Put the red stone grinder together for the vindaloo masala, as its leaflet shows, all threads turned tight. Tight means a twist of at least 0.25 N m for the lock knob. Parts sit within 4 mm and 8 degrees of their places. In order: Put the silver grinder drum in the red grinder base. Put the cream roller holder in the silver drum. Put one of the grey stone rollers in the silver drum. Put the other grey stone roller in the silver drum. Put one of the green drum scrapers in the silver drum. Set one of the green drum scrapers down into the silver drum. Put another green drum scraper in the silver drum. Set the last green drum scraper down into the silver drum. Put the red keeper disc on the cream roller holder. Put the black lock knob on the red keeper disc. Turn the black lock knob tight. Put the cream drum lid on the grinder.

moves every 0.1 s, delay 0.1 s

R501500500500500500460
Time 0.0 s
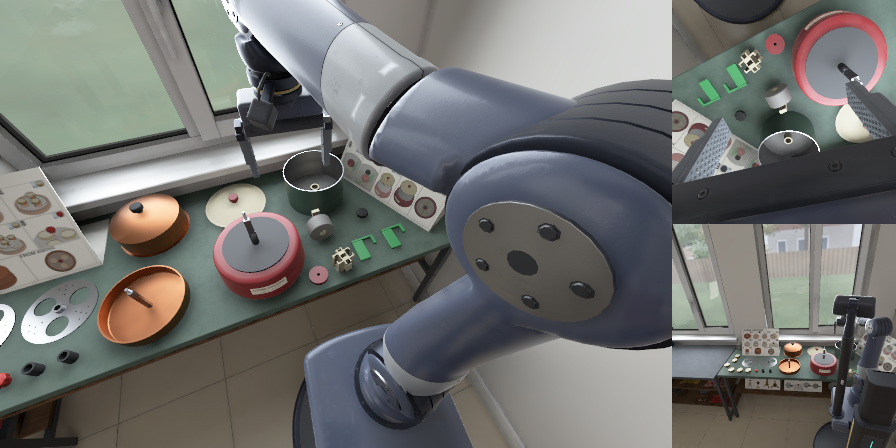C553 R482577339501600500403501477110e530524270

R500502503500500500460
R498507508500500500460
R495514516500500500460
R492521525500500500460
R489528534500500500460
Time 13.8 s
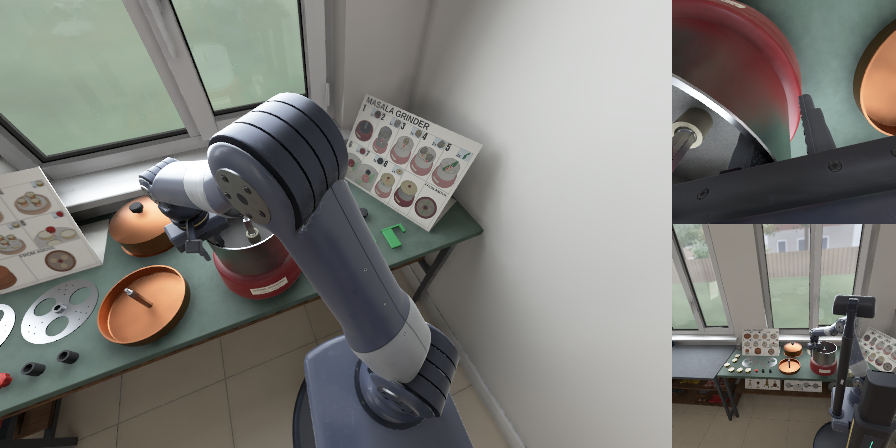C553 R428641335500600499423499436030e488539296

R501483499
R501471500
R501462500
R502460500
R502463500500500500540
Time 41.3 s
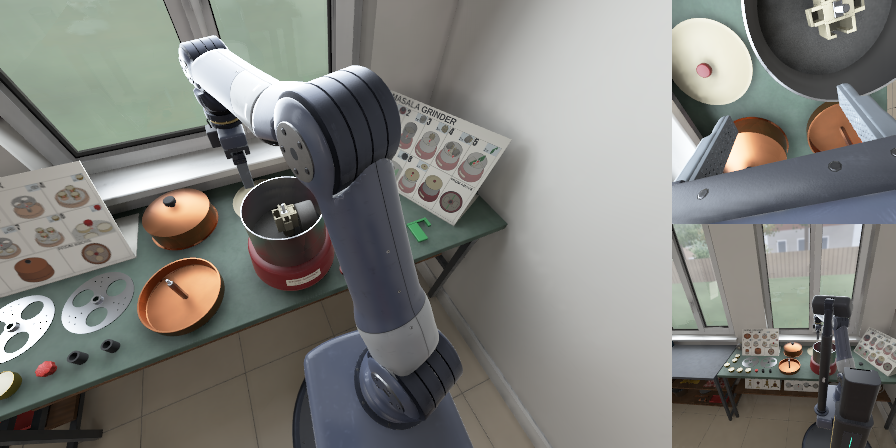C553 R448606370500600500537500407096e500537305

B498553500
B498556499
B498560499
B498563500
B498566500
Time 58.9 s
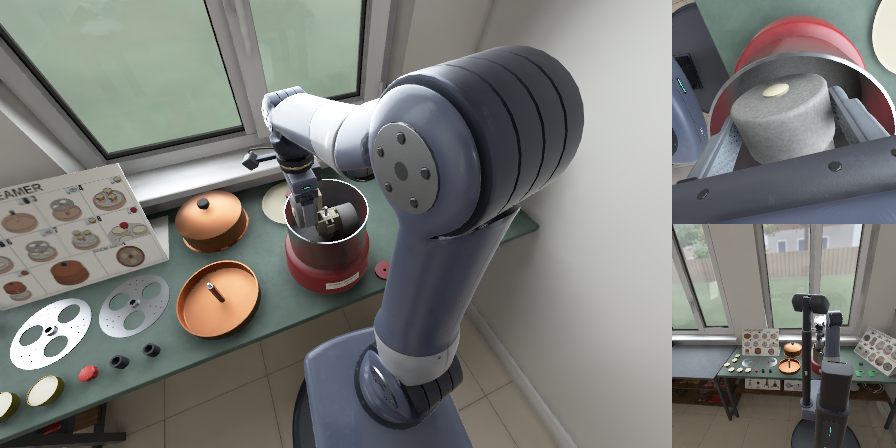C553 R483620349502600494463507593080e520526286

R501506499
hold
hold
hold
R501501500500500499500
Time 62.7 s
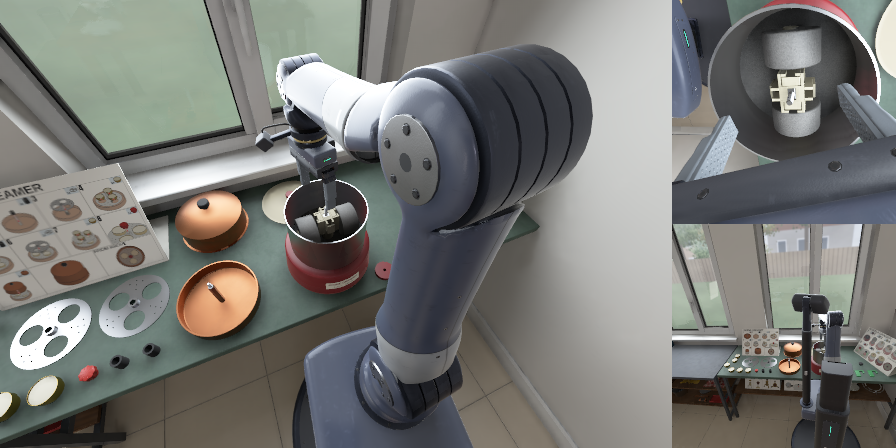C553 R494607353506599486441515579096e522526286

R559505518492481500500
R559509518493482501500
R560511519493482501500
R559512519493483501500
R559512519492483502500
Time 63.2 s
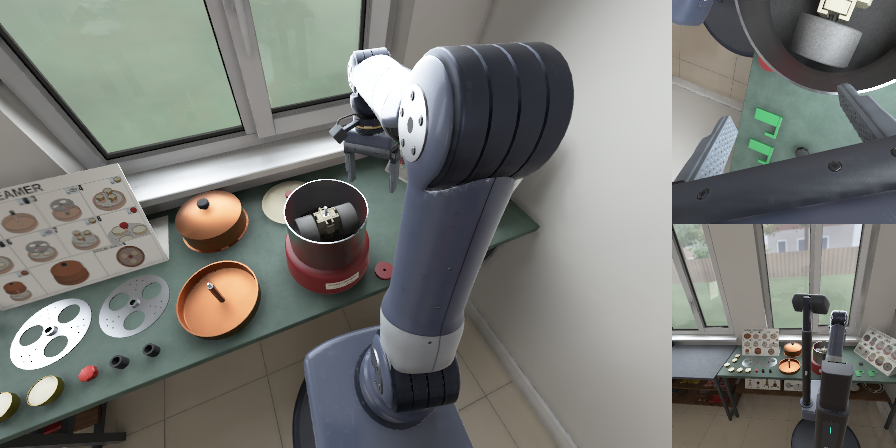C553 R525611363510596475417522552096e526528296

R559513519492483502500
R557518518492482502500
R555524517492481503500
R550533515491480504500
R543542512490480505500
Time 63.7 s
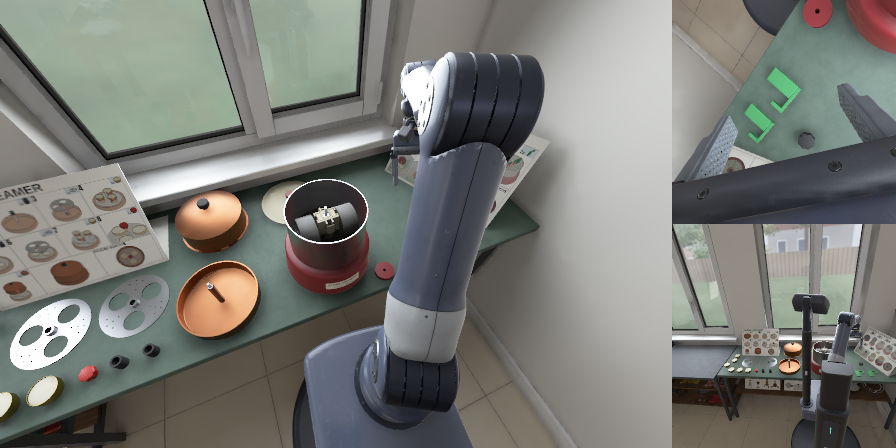C553 R558623373515592462403521514096e537539318

R533551509490480505500
R524556507490480505500
R514559503490482506500
R507560501491484506500
R502553499493486505500
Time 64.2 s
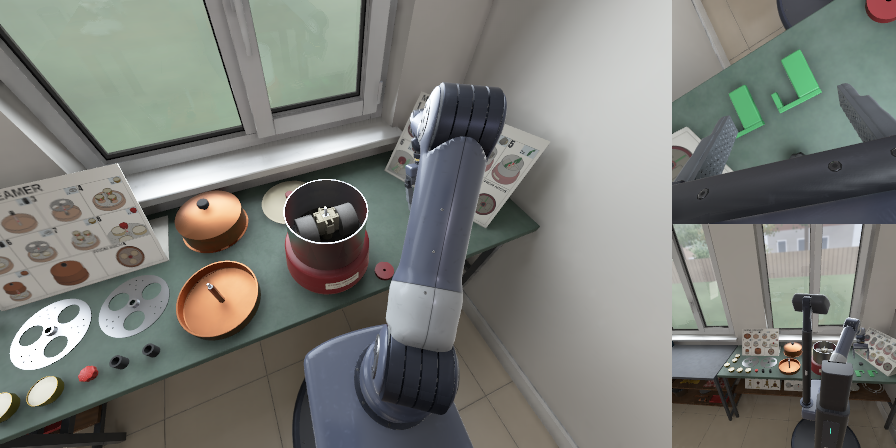C553 R570653376519585451403508477096e544556336

R500546499494488505500
R500533499495492503500
R500520499497495502500
R499509498
R500503499
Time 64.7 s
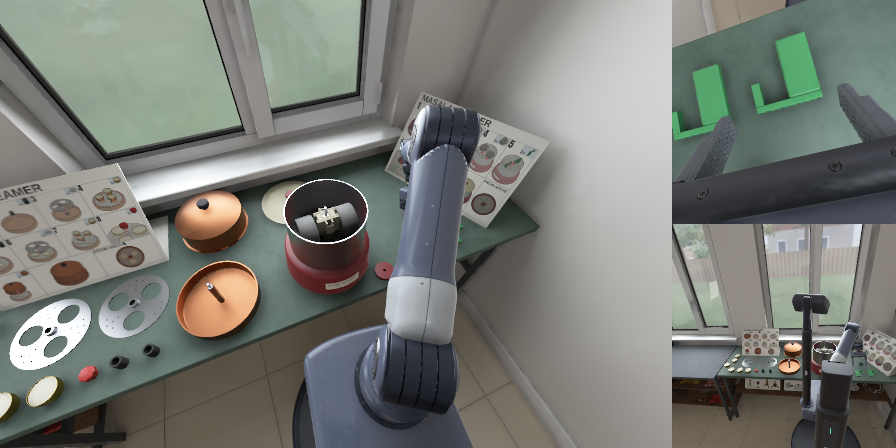C553 R570669376521582447407500463096e545566344

R500500499
hold
hold
hold
R501504497
R502509493
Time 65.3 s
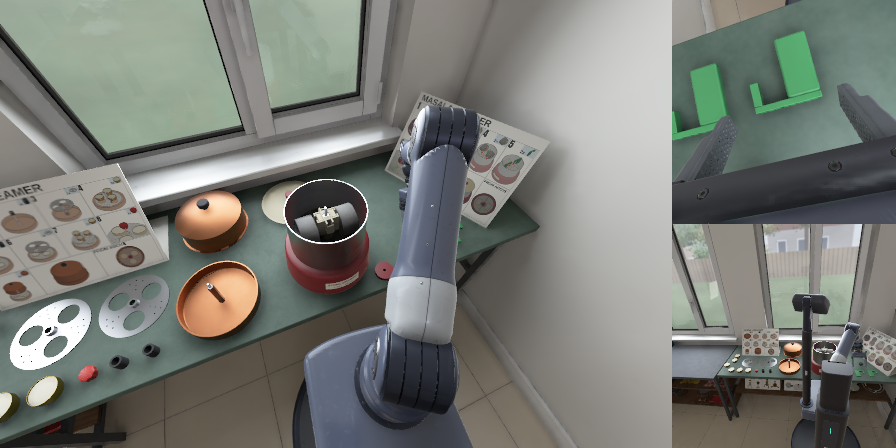C553 R570669376521582447407500463096e545566344

R504514489499500500500
R504516488
R503514490
R502509493
R502504496
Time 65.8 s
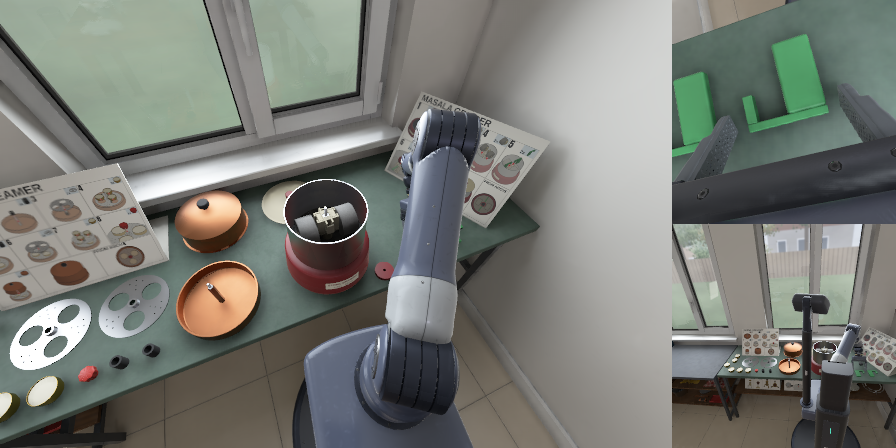C553 R572677371521582446407500463096e546568345

hold
hold
R500499499500500500466
hold
hold
hold
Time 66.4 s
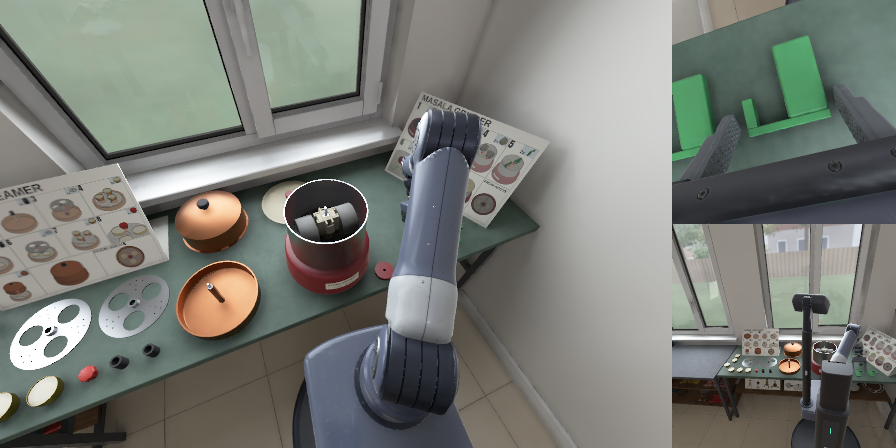C553 R572677370521581446407500463085e547569345

hold
hold
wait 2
R500493500
R500484500501501499500
R500471500504503496500
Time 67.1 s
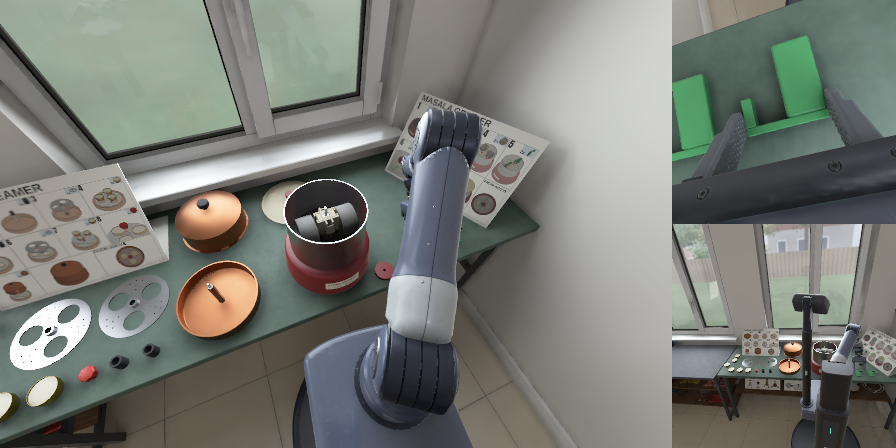C553 R572676370521581446407500463074e547568345

R501459500507506492500
R501449501510509489500
R501443501512510487500
R502440501514510487500
R502440501514511487500
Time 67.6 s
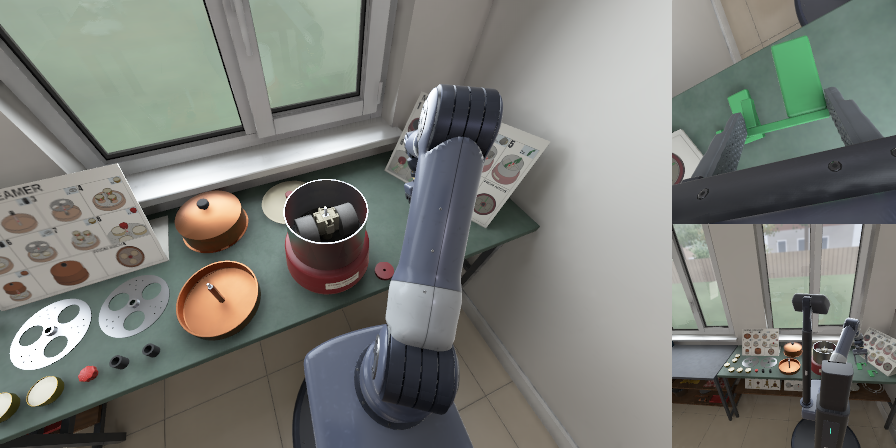C553 R573650371530585457405523479074e541547328

R501439502515511488500
R497440502515511488500
R490442501517512488500
R482444502519514487500
R471449502521514487500
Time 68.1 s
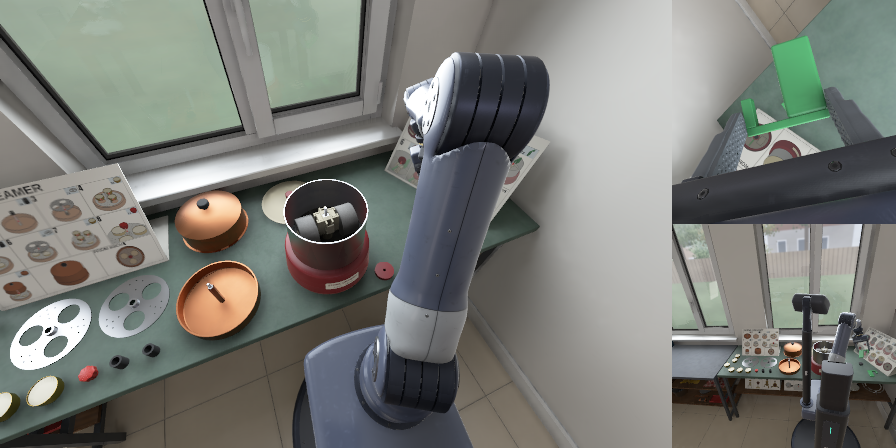C553 R571621372542587474411545506074e536535311

R461458503522514488500
R452469503521513490500
R446479502520513491500
R443487502520512492500
R443492502519510494500
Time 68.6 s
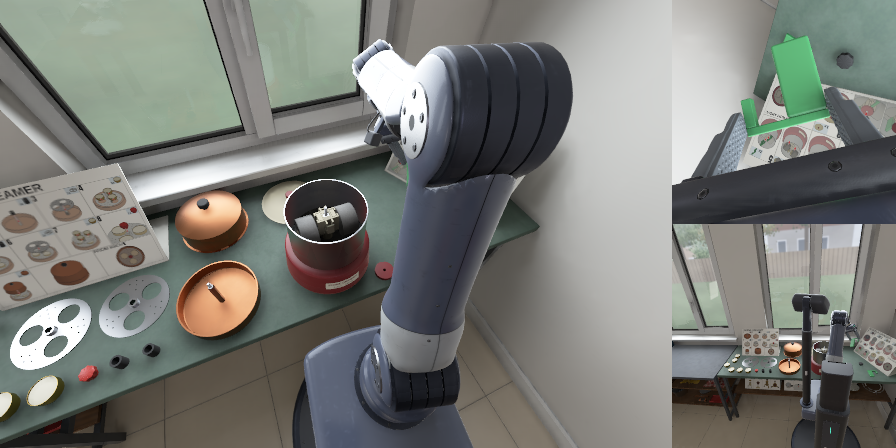C553 R549601374557582496429552547074e526528297

R442495501519510495500
R441496501519510495500
R442496502519509495500
R441496502519509495500
R442498502520509496500
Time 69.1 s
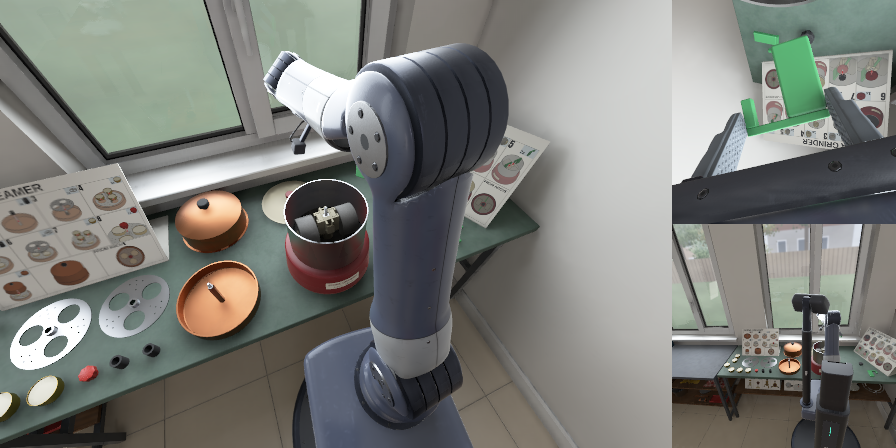C553 R517597376567573513445537575074e515530297

R444502502521509497500
R451508502521508497500
R462513501519506497500
R478514501515504498500
R492513500510503500500
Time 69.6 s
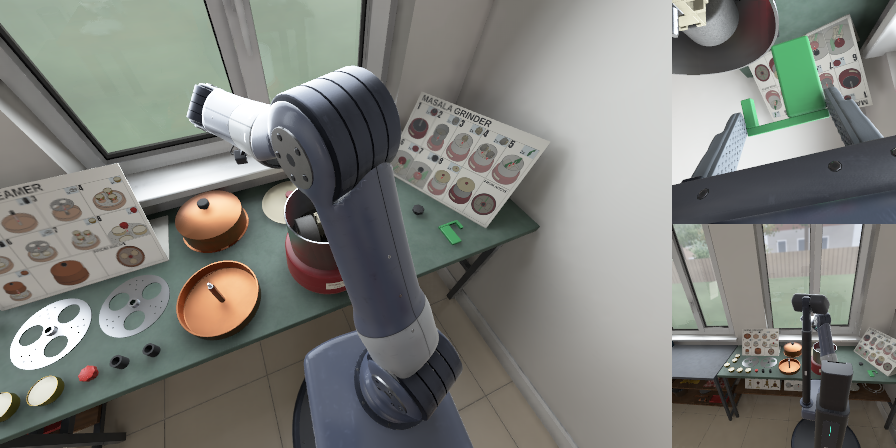C553 R488600377575560528460508591074e499537302

R499508500
hold
R501500500500500500500
hold
R501500500
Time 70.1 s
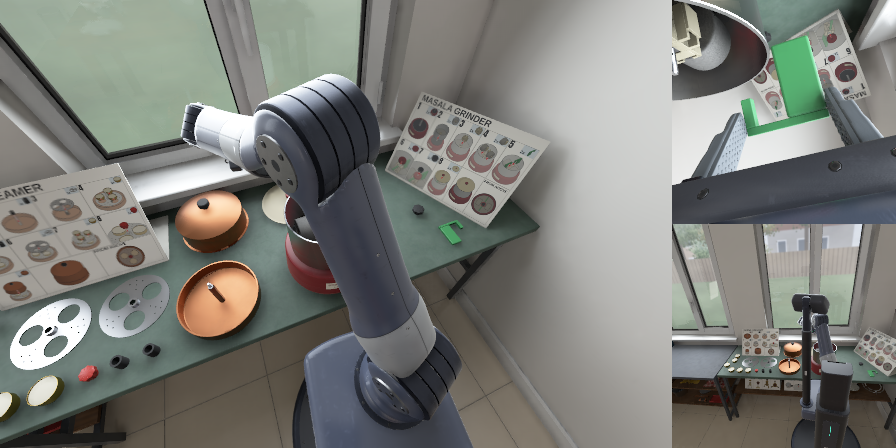C553 R486604377576557531462500593074e496538303

R500505501
R499512502
R500521501499500501500
R500528500
R501530499
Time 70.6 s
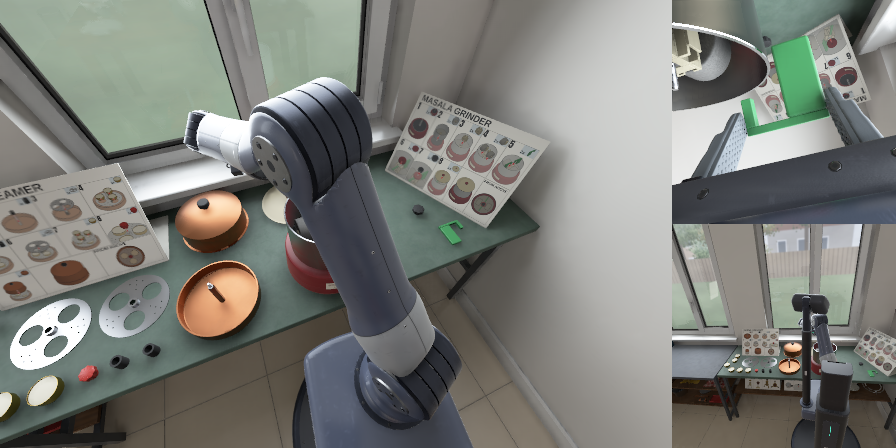C553 R485609378576557531463500593074e494540305

R502527498
R502520497
R502512497
R502506497
hold
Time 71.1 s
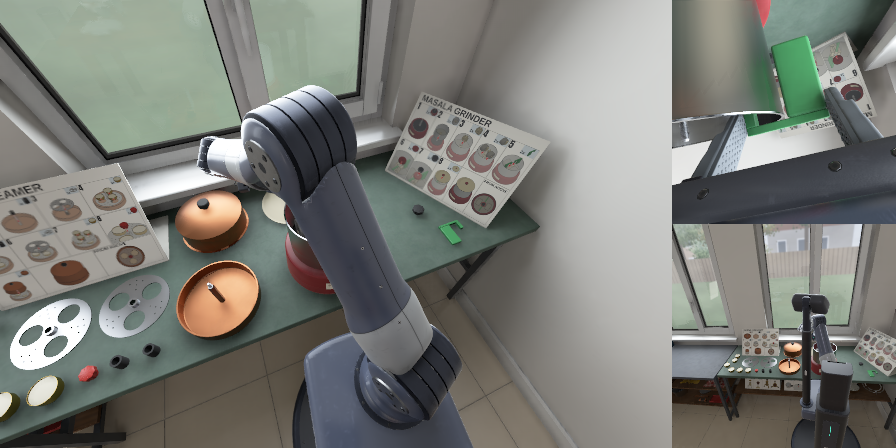C553 R486622377576558530462500593074e491543308

hold
hold
R501499500500500500518
hold
hold
hold
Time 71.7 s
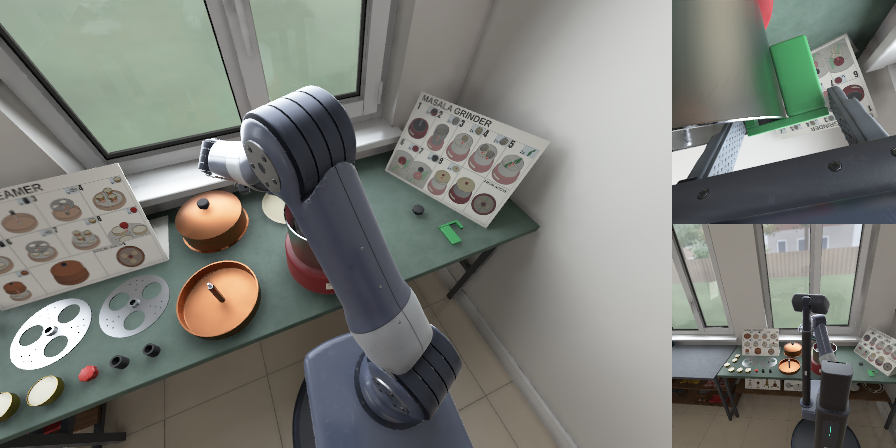C553 R486622377576558530462501593084e491543308

hold
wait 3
R496496497
R491491495500500500460
R486488493500499500460
R485487493498498501460
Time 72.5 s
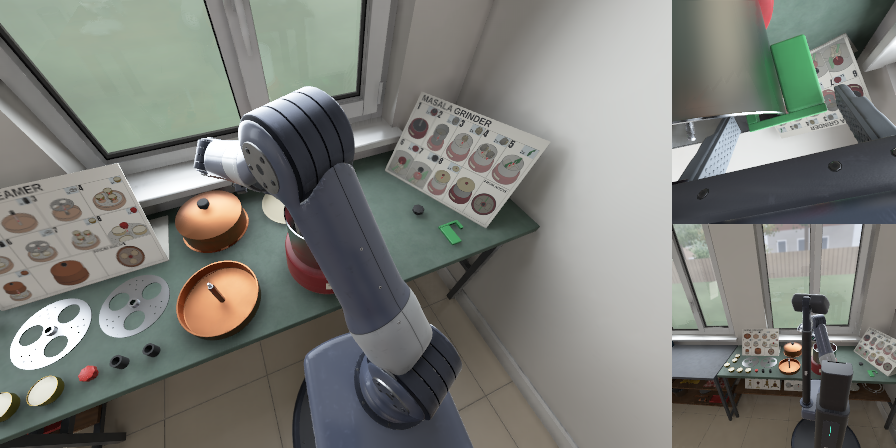C553 R483621376576558530462501593086e490543307

R491489496491494503460
R499492499483489505464
R504494503477483507500
R506495505474478509500
R506495505473475510500
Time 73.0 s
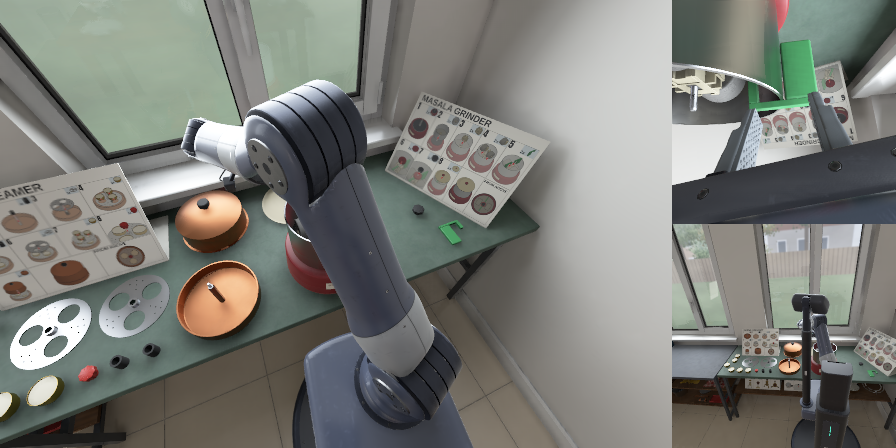C553 R480616375566570527447518583041e495539304

R507495505475475510500
R506496505480477510500
R505497505484479509500
R505497505484477510500
R506496505484474511500
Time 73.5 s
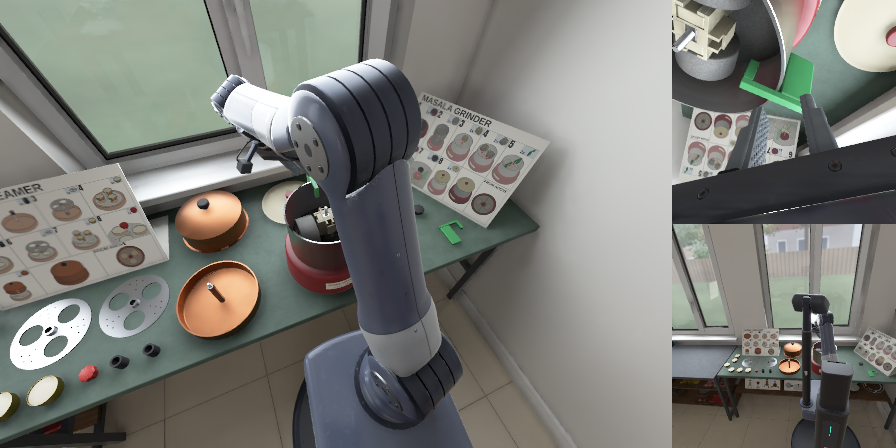C553 R482614378541589517414532540032e505535303

R507497505484470513500
R506498505485468515500
R504499504488470515500
R502501502491474513500
R501502501494481510500
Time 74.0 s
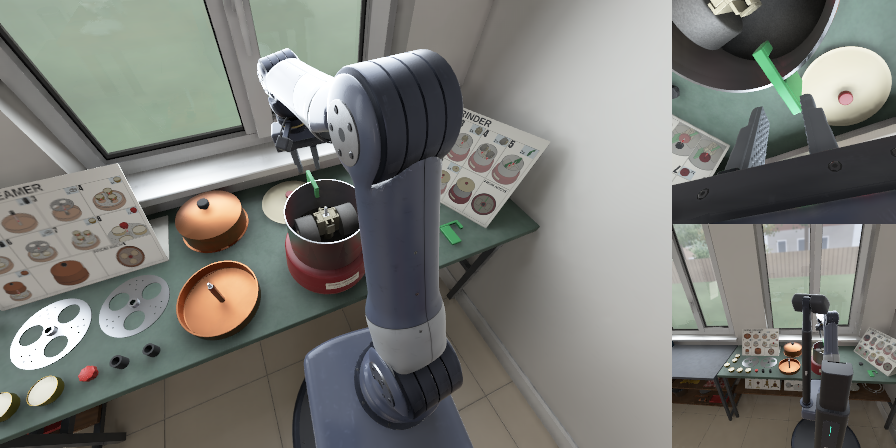C553 R485613381511599505402512482032e513533304

R501502500497489506500
R500501499499495503500
R500500499
hold
hold
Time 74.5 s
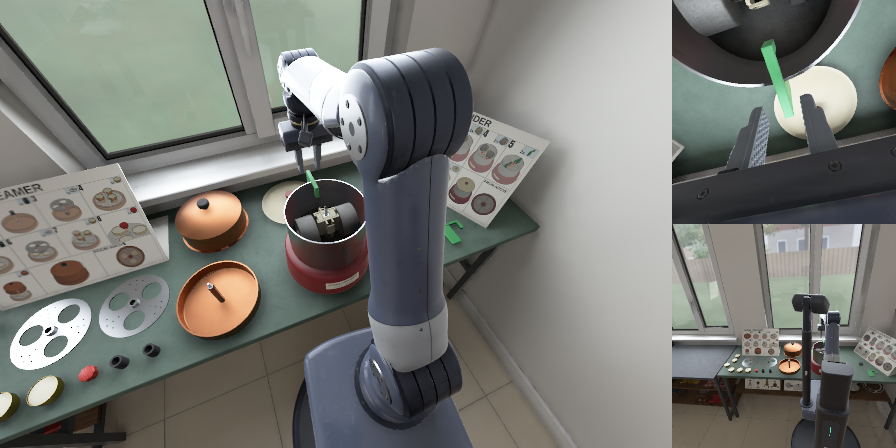C553 R485614381500600500407500463032e515533305

R501505499
R501511499499500499500
R501518499498500499500
R501522499498500499500
R501519499
R501512499
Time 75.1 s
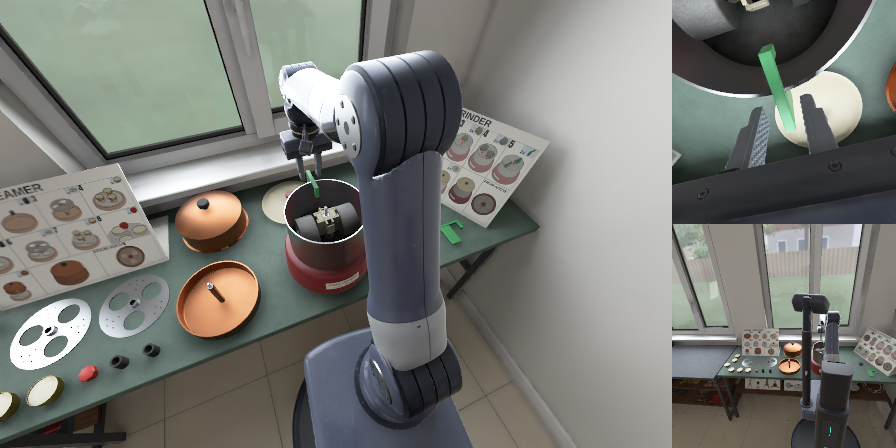C553 R485623381502600498407501463032e514535309

R501505499
R501501499
hold
R501499499500501500468
hold
R501499499500500500500
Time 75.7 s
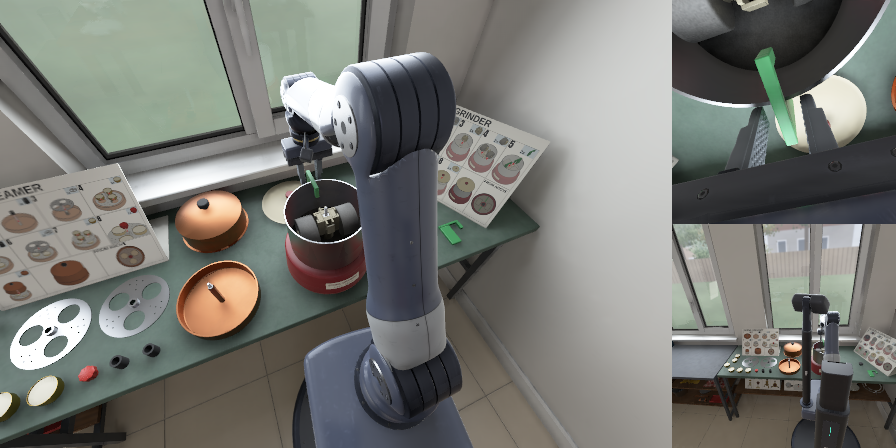C553 R485625381502600498407501463031e513535309

hold
hold
hold
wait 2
R500492500
R500483501
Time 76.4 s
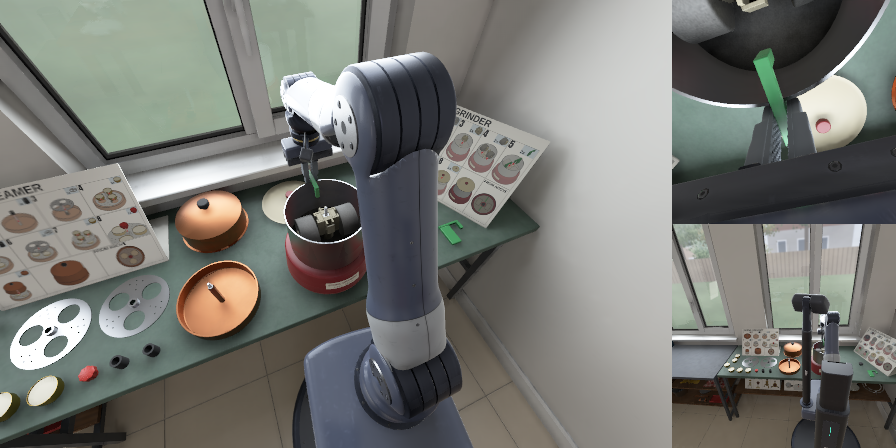C553 R485625381502600498407501463009e514535309

R500471502
R500462502
R499461502
R500467500
R504473491
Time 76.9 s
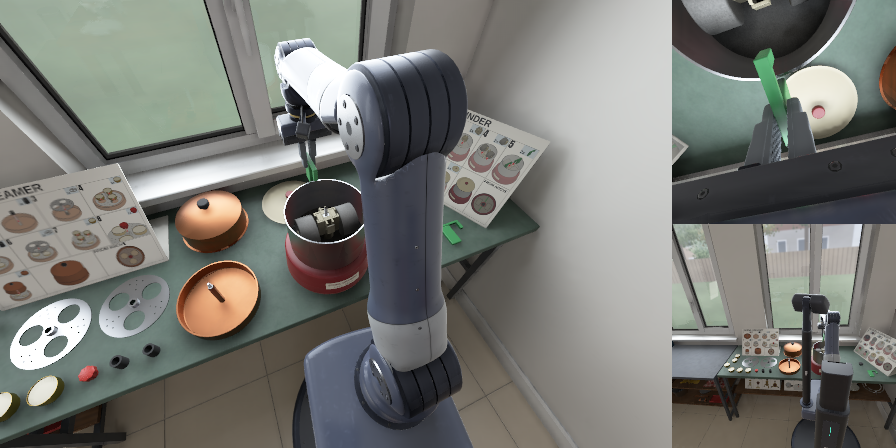C553 R484607382502600498407501463009e515533306

R508477482501500501500
R510483478
R510490478501499501500
R509503481
R507514485501500500500
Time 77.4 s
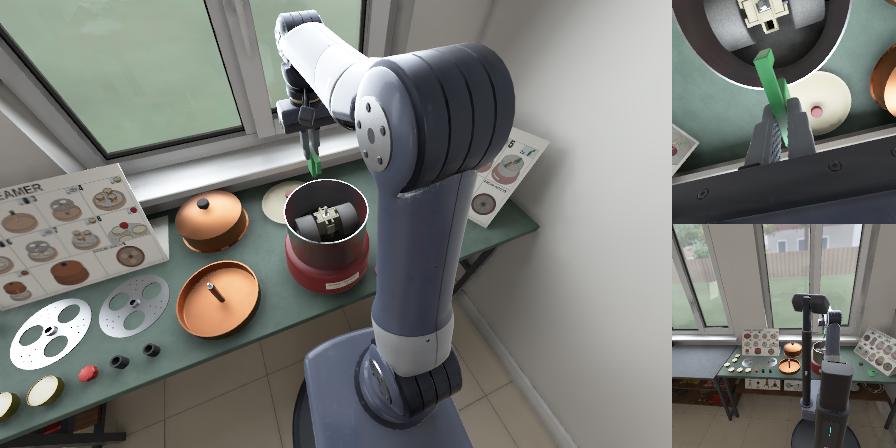C553 R488599373500600500407500462009e520528294

R504522492
R502526496
R501533499
R500537500
R500530500
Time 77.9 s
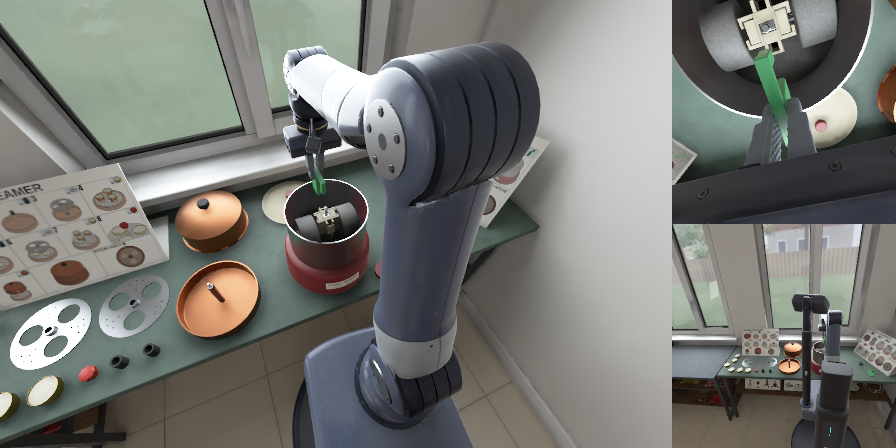C553 R490614369501600500407500463009e519529296

R501519500
R501509499
hold
hold
R501500500
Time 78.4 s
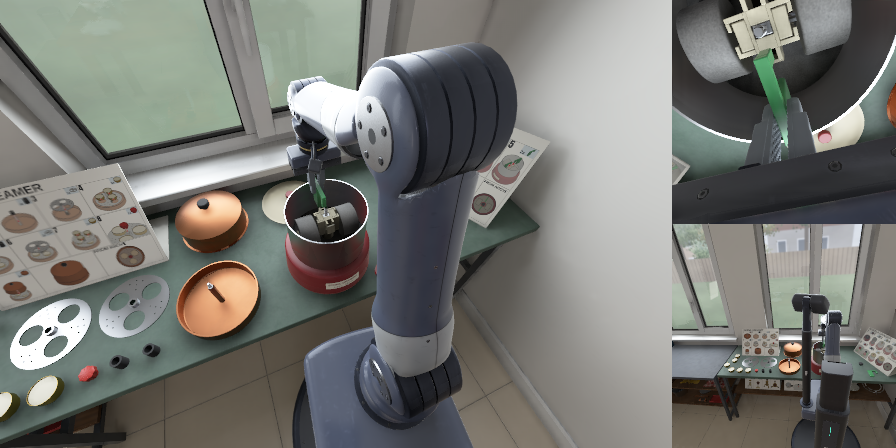C553 R489621369500600500407500463009e518529297

hold
R500504501
R498507502
R499509501499500500500
R500508500
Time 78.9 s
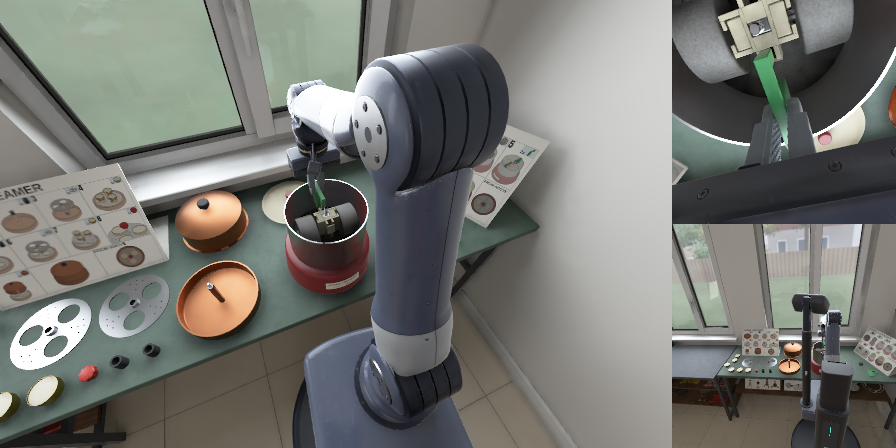C553 R489624370501600500407500463009e518530299

R501508500
R501507500
hold
hold
hold
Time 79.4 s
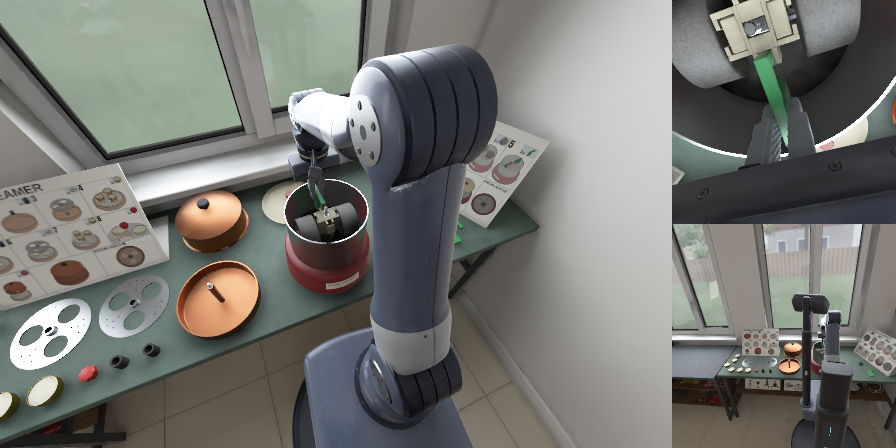C553 R489627370500600499407500463009e517531300

R500506499
R500513499
R501514500
R501511500
R501506499
hold
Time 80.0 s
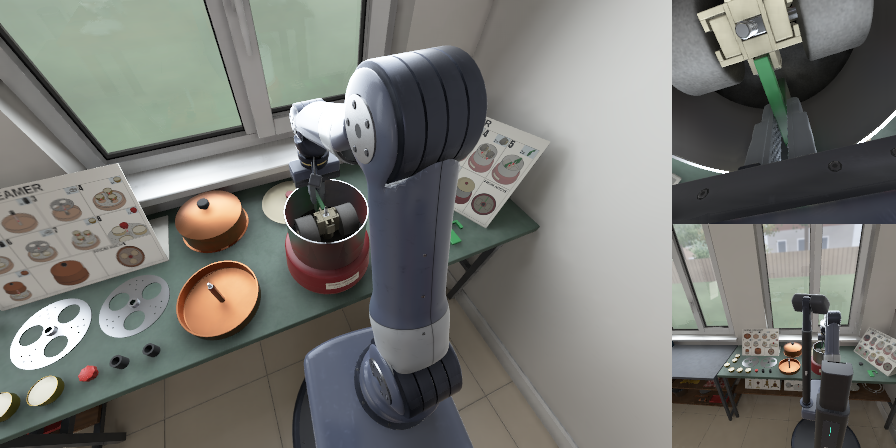C553 R489633370500600499407500463009e516532303

hold
R501500500501500500515
hold
hold
R500499499
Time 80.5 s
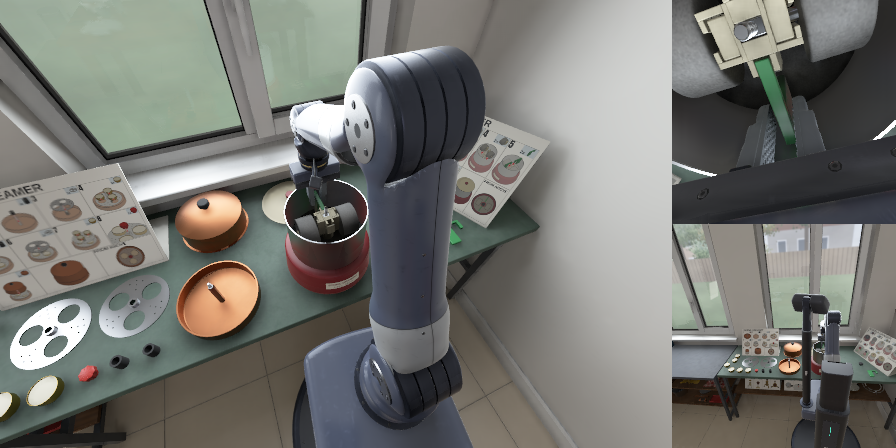C553 R489633370501600500407501463024e516532303

hold
hold
hold
R501492500
R501484500
R500474500
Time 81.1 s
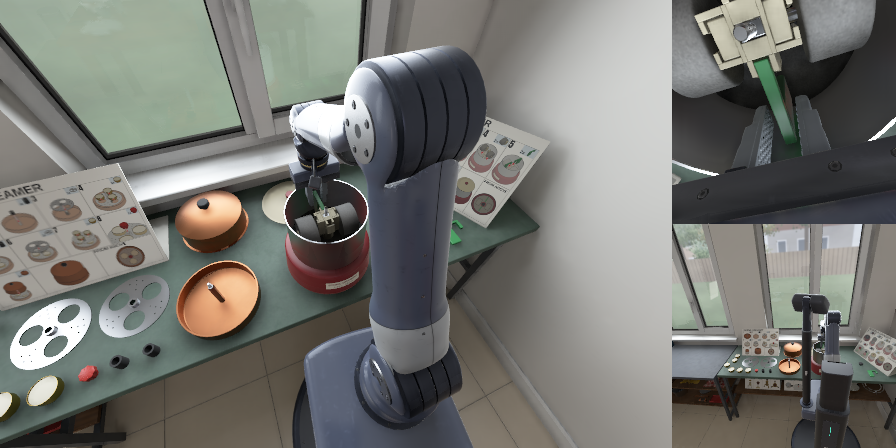C553 R489632370501600500407501463024e516531302

R500466500499500500540
R502467499498500499540
R505472499498500499540
R514474502496500498540
R526476504494500498540
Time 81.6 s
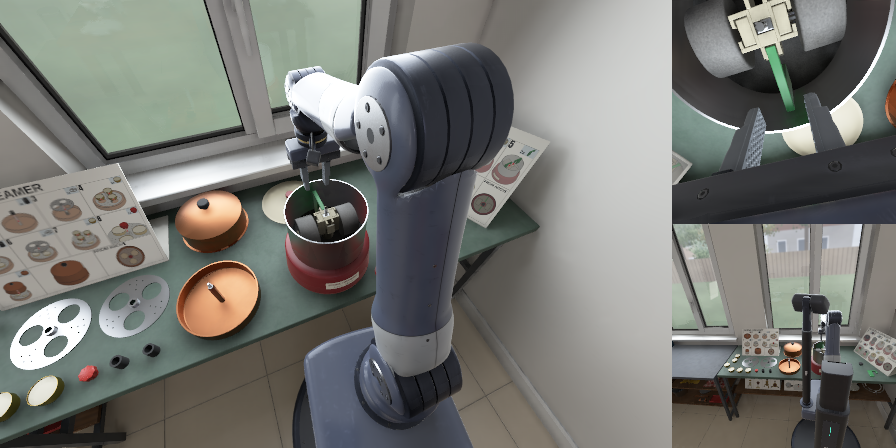C553 R490616370502600498407501463044e518529297

R542486507492500497540
R553496509491500496534
R559504511491500496500
R561510511492500496500
R560513511493500497500
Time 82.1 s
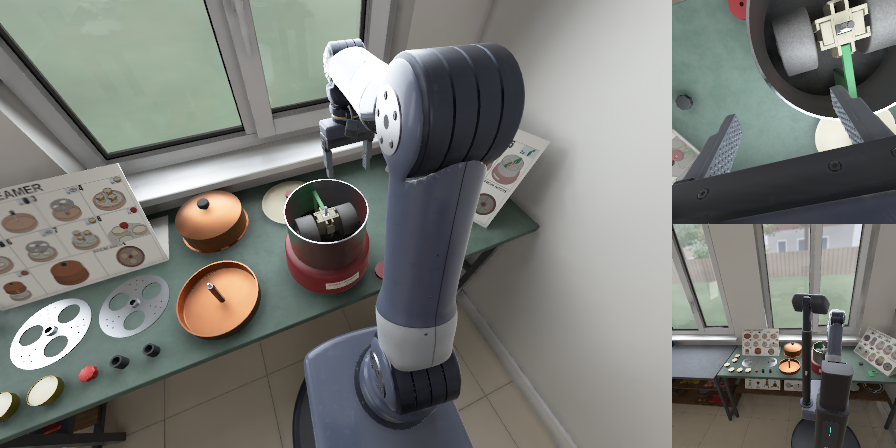C553 R516611375507598482407500463093e525532306

R559514511493500497500
R559515511493500496500
R559515511493500496500
R559515511493500496500
R558515510493500496500
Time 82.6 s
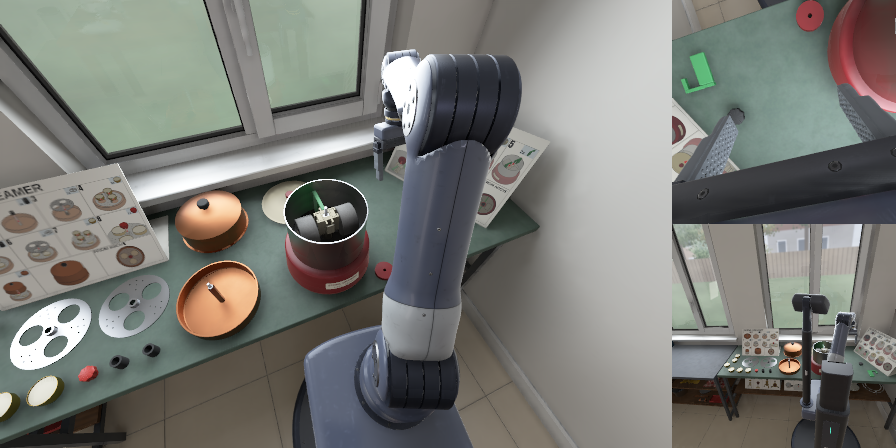C553 R548619380512594468407499463096e535540320

R558516510493500497500
R558518511493500497500
R555524510493500496500
R550531508492499495500
R543540507492499495500
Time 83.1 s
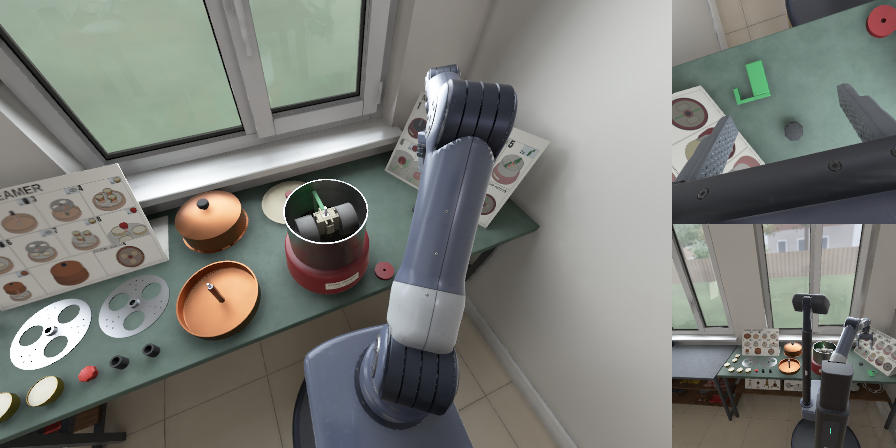C553 R579630386517588455407499463096e549556336

R535547506492500496500
R526553503492500496500
R517555502492499496500
R509551500493499496500
R503544499495500497500
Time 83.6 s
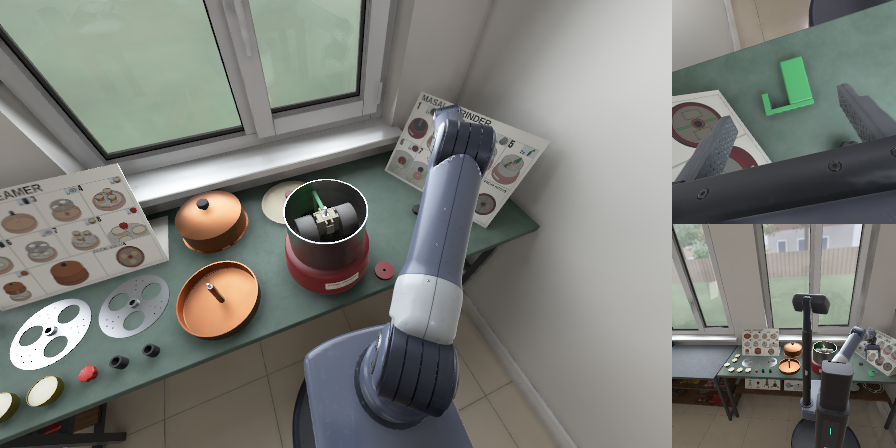C553 R594654388522579443407499463096e555577347

R500532499497500498500
R500519499498500499500
R500509499
hold
hold
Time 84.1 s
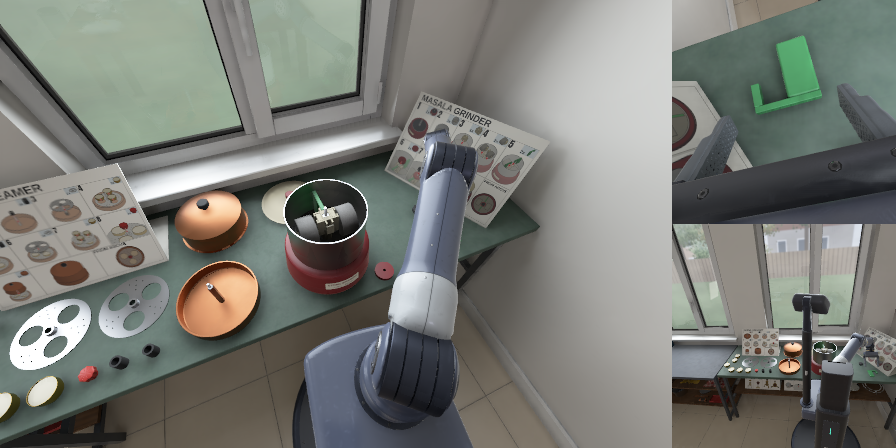C553 R595669388524574438407500463096e556589352

hold
hold
R499499499
hold
R499499499
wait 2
R501503495
R503507492
